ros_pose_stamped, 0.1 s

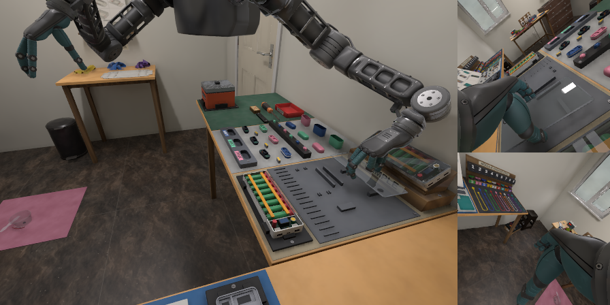R 529 -36 313, 0 0 -100, 100 0 0, 96, tips 15 -12 123, 21 106 124, 4 106 125, -13 107 122. L 19 652 49, 0 1 -100, -83 55 1, 73, tips 15 -2 124, 23 -90 125, 6 -90 126, -10 -41 61. Base. Camera 659 715 431, -61 -58 -53, -69 73 0
right_pose: {position: {x: 0.5290, y: -0.0359, z: 0.3128}, orientation: {x: -0.707, y: -0.707, z: 0.000, w: 0.000}}
right_gripper: {position: 0.0960}
right_thumb: {thumb_x: 0.0149, thumb_y: -0.0120, thumb_z: 0.1231}
right_index: {index_x: 0.0211, index_y: 0.1056, index_z: 0.1242}
right_middle: {middle_x: 0.0039, middle_y: 0.1063, middle_z: 0.1253}
right_ring: {ring_x: -0.0125, ring_y: 0.1067, ring_z: 0.1216}
left_pose: {position: {x: 0.0189, y: 0.6523, z: 0.0486}, orientation: {x: -0.473, y: 0.881, z: 0.004, w: 0.001}}
left_gripper: {position: 0.0725}
left_thumb: {thumb_x: 0.0152, thumb_y: -0.0024, thumb_z: 0.1242}
left_index: {index_x: 0.0234, index_y: -0.0903, index_z: 0.1255}
left_middle: {middle_x: 0.0062, middle_y: -0.0895, middle_z: 0.1256}
left_ring: {ring_x: -0.0098, ring_y: -0.0414, ring_z: 0.0610}
base: {forward: 0.0000, left: 0.0000, turn_left: 0.000}

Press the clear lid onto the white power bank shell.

right_pose: {position: {x: 0.5290, y: -0.0360, z: 0.3126}, orientation: {x: -0.707, y: -0.707, z: 0.000, w: 0.000}}
left_pose: {position: {x: 0.0586, y: 0.6290, z: 0.0596}, orientation: {x: -0.473, y: 0.881, z: 0.003, w: 0.001}}
left_gripper: {position: 0.0576}
left_thumb: {thumb_x: 0.0151, thumb_y: -0.0057, thumb_z: 0.1245}
left_index: {index_x: 0.0234, index_y: -0.0890, index_z: 0.1255}
left_middle: {middle_x: 0.0062, middle_y: -0.0866, middle_z: 0.1255}
left_ring: {ring_x: -0.0098, ring_y: -0.0415, ring_z: 0.0610}
base: {forward: -0.0001, left: -0.0001, turn_left: 0.000}
